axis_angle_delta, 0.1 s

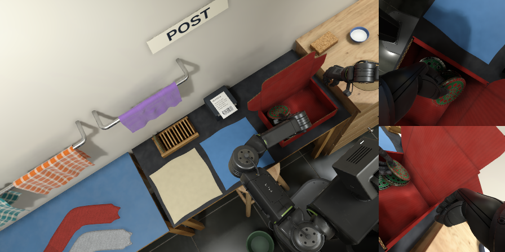R 395 -345 152, 1 0 -100, 100 9 1, 4, tips 13 31 105, 18 47 105, 3 48 106, -11 48 102, -23 50 92. L 459 -130 70, 78 -37 -50, 41 -30 86, 1, tips 13 -32 105, 17 -47 105, 4 -45 105, -10 -44 102, -23 -42 91. Base. Camera 138 340 1502, 38 -10 -92, -67 -72 -19

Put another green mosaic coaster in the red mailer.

right position: 0.0 0.0 0.0; rotation: -0.16 -0.23 0.96 0.1; gripper: 0.4; thumb: 0.1 0.0 0.0; index: 0.0 0.0 0.0; middle: 0.0 0.0 0.0; ring: 0.0 0.1 0.0; little: 0.0 0.1 0.0
left position: 0.0 0.0 0.0; gripper: 0.2; thumb: 0.0 0.1 0.0; index: 0.0 -0.2 0.0; middle: 0.0 -0.1 0.0; ring: 0.0 -0.1 0.0; little: 0.0 -0.2 0.0
base: 0.0 0.0 0.0
